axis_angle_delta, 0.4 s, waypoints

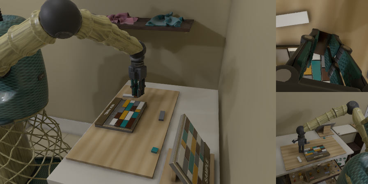R 691 60 72, 0 1 -100, 88 -47 0, 22. Base. Camera 835 -987 617, -12 88 -46, 99 13 -2

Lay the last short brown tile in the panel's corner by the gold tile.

position: -7.3 -4.1 -0.6; rotation: -0.01 0.03 1.00 16.6; gripper: 1.8
base: 0.0 0.0 0.0
